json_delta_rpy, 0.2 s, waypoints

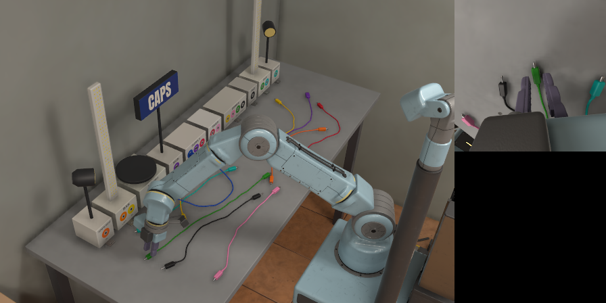R 583 345 32, 6 24 -97, 98 -22 0, 20. Base. Camera -152 1123 1286, 40 -65 -64, -85 -53 1

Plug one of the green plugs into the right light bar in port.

{"arm": {"position": {"x": -0.2, "y": -2.4, "z": -13.9}}}
